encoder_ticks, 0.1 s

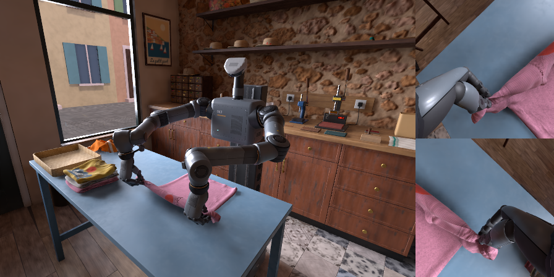R joints 69 42 -62 70 84 -91 37, 621 -162 71, -66 2 -75, 75 6 -66, 0, tips 16 40 125, 24 53 126, 6 51 126, -13 48 121. L joints 63 43 -53 70 77 -95 31, 619 209 67, -66 1 -75, -75 7 66, 0, tips 16 -35 125, 24 -51 125, 6 -51 125, -13 -48 121. Torso joints 596. Base. Camera 1138 623 562, -76 -58 -30, -61 79 2
2834,2520,1345,2840,3001,1011,2470,0,16,40,125,24,53,126,6,51,126,-13,48,121,2768,2536,1440,2840,2927,965,2405,0,16,-35,125,24,-51,125,6,-51,125,-13,-48,121,596,0,0,2048

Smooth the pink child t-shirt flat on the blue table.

2874,2420,1329,2640,3020,983,2382,0,23,78,105,22,30,115,6,38,119,-13,48,121,2825,2443,1411,2644,2937,944,2326,0,21,-74,106,22,-28,114,6,-39,118,-13,-48,121,596,0,0,2048
